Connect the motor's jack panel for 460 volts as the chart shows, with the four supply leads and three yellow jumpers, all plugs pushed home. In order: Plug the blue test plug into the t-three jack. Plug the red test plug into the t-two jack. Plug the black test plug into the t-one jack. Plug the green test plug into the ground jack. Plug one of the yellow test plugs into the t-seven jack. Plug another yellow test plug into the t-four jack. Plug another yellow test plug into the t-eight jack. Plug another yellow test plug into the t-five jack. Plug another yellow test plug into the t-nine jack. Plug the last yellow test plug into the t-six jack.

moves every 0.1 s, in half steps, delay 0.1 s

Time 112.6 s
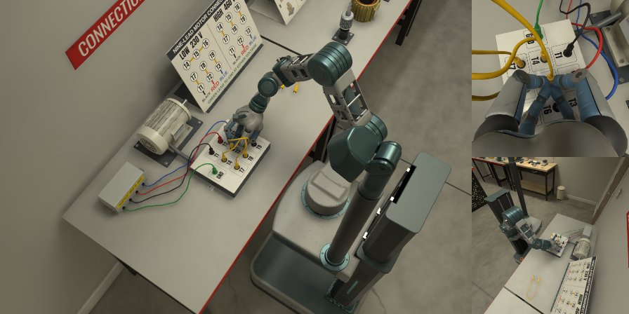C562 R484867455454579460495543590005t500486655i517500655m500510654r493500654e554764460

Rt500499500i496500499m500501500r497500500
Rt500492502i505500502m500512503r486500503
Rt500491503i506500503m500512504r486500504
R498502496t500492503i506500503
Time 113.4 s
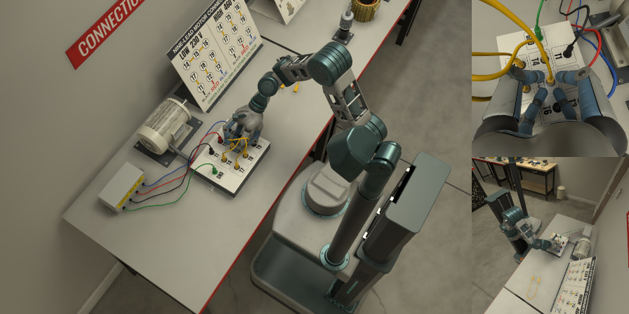C562 R483866455453578459494544590031t500472658i527500658m500522656r478500656e554764460

Rt500502499m500508502r492500502
Rm500507502r493500502
Ri499500500
Rt500504500i496500500m500500501r500500501
Rm500498501r502500501
R502502500t500509500i491500500m500491501r509500501
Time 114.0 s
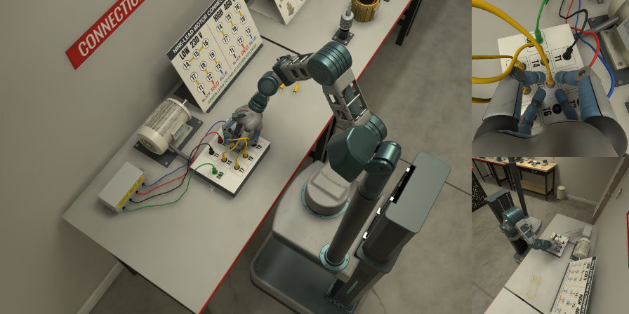C562 R483866454453578458494544589032t500475657i526500657m500526657r474500657e554764460

Rt500505500i490500500m500489500r511500500
Rt500502500i495500500m500493500r505500500
Rt500498500i502500500m500495500r505500500
Rt500511495i485500492m500488493r512500493
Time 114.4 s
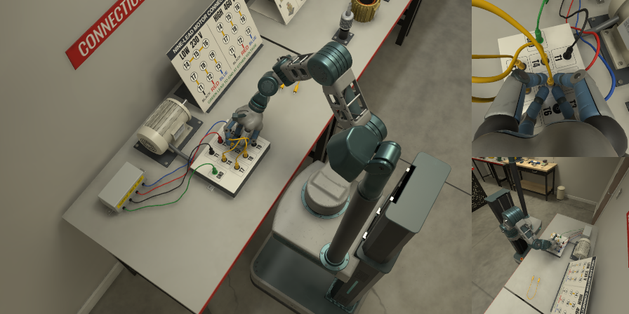C562 R483866454453578458494545589018t500479658i520500659m500516657r483500657e554764460

Rt500521489i470500482m500475484r526500484
R498500498t500527483i460500472m500467474r533500474
Rt500525485i462500473m500472478r528500478
Rm500473479r527500479
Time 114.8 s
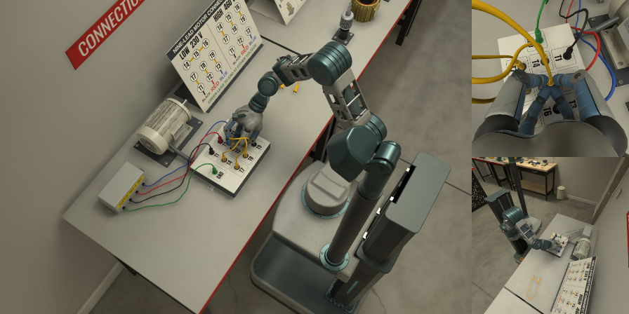C562 R483866454453578458494545589007t500483656i518500657m500509653r491500653e554764460

Rt500523486
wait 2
R498504498
R496508498
R496512498
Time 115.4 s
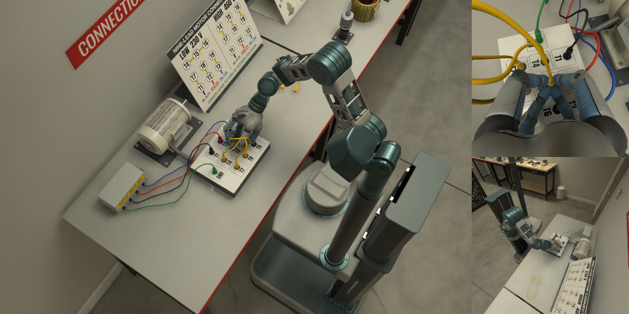C562 R483866454453578458494545589007t500483656i518500657m500509653r491500653e554764460

R498516498
R498520496
R498522496
R496518496
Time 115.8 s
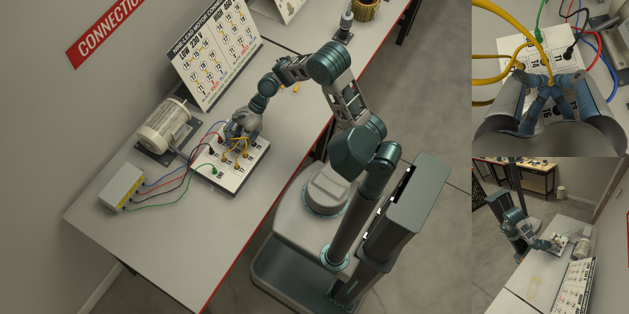C562 R483867454452577458494544589007t500483656i518500657m500509653r491500653e553765461

hold
hold
R498508496t500519489i469500480m500480486r520500486
R498502496t500513494i479500489m500487492r513500492
Rt500504498i493500497m500496498r504500498
